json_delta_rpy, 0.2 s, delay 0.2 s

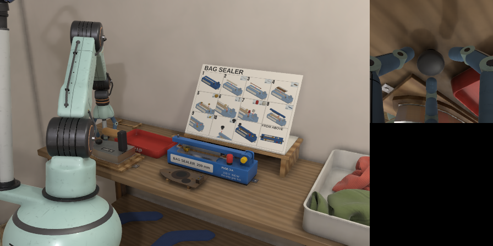R 456 216 32, 0 1 -100, 8 -100 -1, 55, tips 0 -35 147, 30 18 146, -31 18 147. Base. Camera -847 -668 665, 87 33 -35, 35 -94 -1

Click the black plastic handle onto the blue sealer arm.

{"arm": {"grip": 0.29, "thumb": {"thumb_x": 0.0, "thumb_y": 3.5, "thumb_z": 0.0}, "index": {"index_x": -2.3, "index_y": -2.3, "index_z": 0.0}, "middle": {"middle_x": 2.4, "middle_y": -0.7, "middle_z": 0.0}}}
